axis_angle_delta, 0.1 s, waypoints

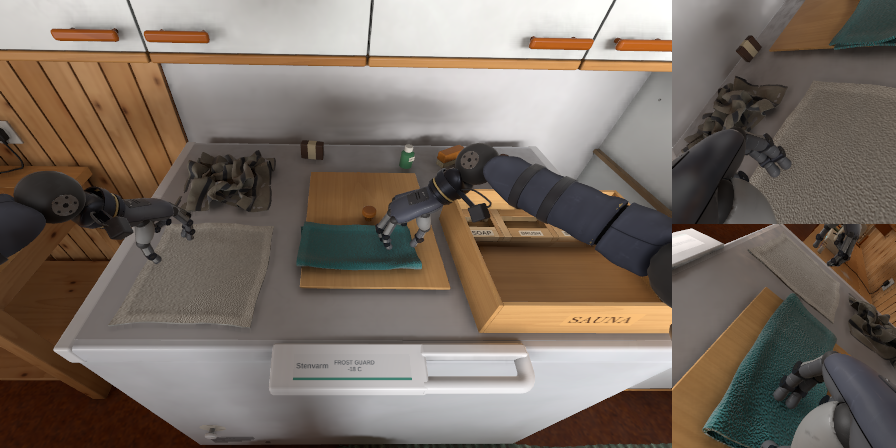R 581 -128 39, 0 0 -100, 1 100 0, 39, tips 15 20 124, 24 74 125, 6 74 125, -10 40 66, -21 39 59. L 543 350 64, 0 0 -100, -87 50 0, 59, tips 15 -10 125, 24 -84 125, 6 -84 125, -10 -40 66, -21 -39 60. Base. Head 0 45. Camera 132 25 541, 71 -1 -71, 0 -100 2

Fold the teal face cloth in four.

right position: 0.0 0.0 -0.9; rotation: -0.09 -0.99 0.06 0.1; gripper: 3.7; thumb: 0.0 0.0 0.1; index: 0.0 0.0 0.1; middle: 0.0 0.1 0.1; ring: -0.1 0.0 0.0; little: 0.0 0.0 0.1
left position: 0.0 0.0 0.1; gripper: 5.9; thumb: 0.0 0.0 -0.1; middle: -0.1 -0.1 0.0; ring: 0.0 0.0 0.0; little: 0.0 -0.1 -0.1
base: 0.0 0.0 0.0
head: 0.9 -0.7
